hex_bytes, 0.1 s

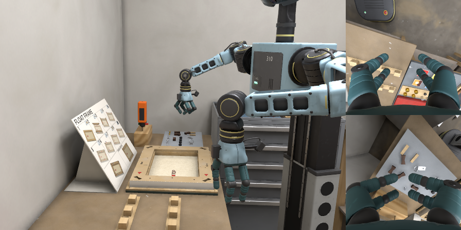R 70 392 1720, 0 100 0, 59 0 -81, 17, tips 19 -16 109, 19 16 109, -19 16 109, -19 -16 109. L 146 367 754, 0 100 0, 24 0 -97, 59, tips 18 38 131, 19 -38 131, -19 -38 131, -19 38 131. Base. Camera 503, 0 22 98, 100 -1 0

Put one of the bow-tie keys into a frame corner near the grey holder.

8007FF8377FF80280EDA0800800800800800800800800800800800800800800800800800800778800800800800800800800800800800800800800800800
